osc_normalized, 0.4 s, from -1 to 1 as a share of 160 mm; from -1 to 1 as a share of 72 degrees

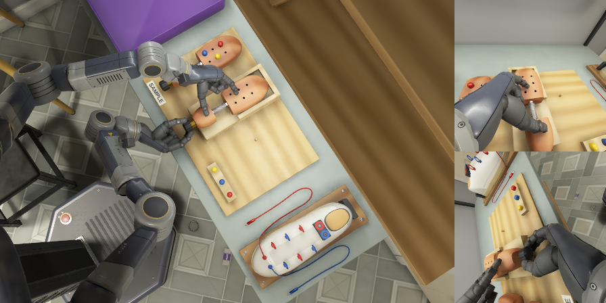R 490 94 62, 99 -4 -16, -14 -73 -67, 25, tips 14 27 124, 24 67 126, 6 67 125, -10 40 64, -21 40 58. L 610 94 101, -3 -67 -75, -100 -4 8, 61, tips 19 5 124, 15 -97 125, 6 -44 74, -10 -40 66, -21 -39 60. Base. Camera 421 -196 1329, 10 13 -99, 83 -56 1

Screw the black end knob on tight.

[0.001, 0.004, 0.006, 0.510, -0.028, -0.084, 0.80, 0.000, 0.000, 0.000, 0.003, -0.008, 0.003, 0.000, -0.016, 0.003, 0.000, 0.000, -0.010, 0.003, -0.001, -0.016, 0.000, -0.002, 0.000, 0.000, 0.000, 0.000, 0.05, 0.000, 0.000, 0.000, 0.000, 0.000, 0.000, 0.000, 0.000, 0.000, 0.000, 0.000, 0.000, 0.000, 0.000, 0.000, 0.000, 0.000, 0.000]
